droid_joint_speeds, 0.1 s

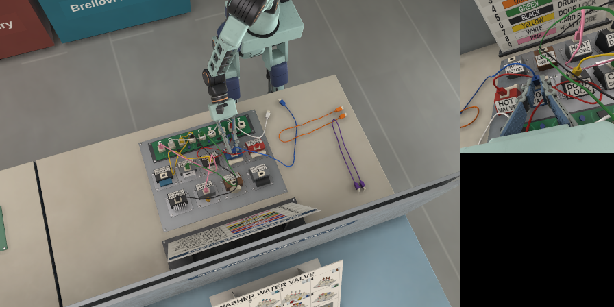R joints 37 43 -17 131 124 60 16, 467 -278 72, 82 -1 -57, -2 -100 -1, 15. Torso joints 392. Base. Camera 1022 -540 1550, -33 15 -93, 34 94 3

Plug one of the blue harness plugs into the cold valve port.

[-0.01, 0.01, 0.01, -0.01, 0.02, -0.01, 0.00, 1.00, 0.000, 0.000, 0.000, 0.00]
